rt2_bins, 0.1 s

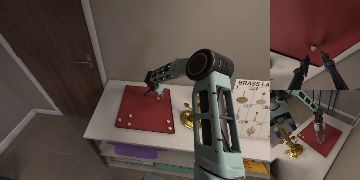R 644 227 68, 47 -18 -87, 35 94 -1, 39. Camera -4 166 728, 66 27 -70, 38 -93 0

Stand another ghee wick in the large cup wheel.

0 128 128 121 128 128 128 182
